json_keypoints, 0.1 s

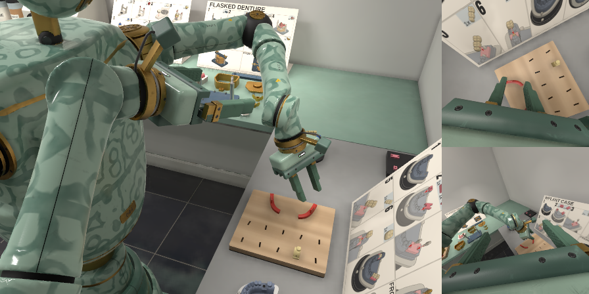R 370 -2 1287, 43 85 -29, 88 -47 -7, 110. L 521 188 967, 42 -5 -91, -60 -77 -24, 36. Base. Camera 548 -469 1533, -29 76 -58, 94 35 0
{"right": {"points": [317.8, -103.9, 1321.9, 312.5, 29.0, 1291.3, 427.0, -32.1, 1282.5]}, "left": {"points": [470.6, 193.7, 1076.0, 503.9, 166.7, 960.5, 537.3, 209.7, 973.6]}, "base": [0.0, 0.0, 0.000]}

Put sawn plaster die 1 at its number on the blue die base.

{"right": {"points": [318.0, -103.9, 1321.7, 312.6, 29.0, 1291.2, 427.1, -31.9, 1282.4]}, "left": {"points": [487.6, 154.7, 1077.9, 508.4, 123.6, 960.6, 531.7, 174.4, 964.6]}}
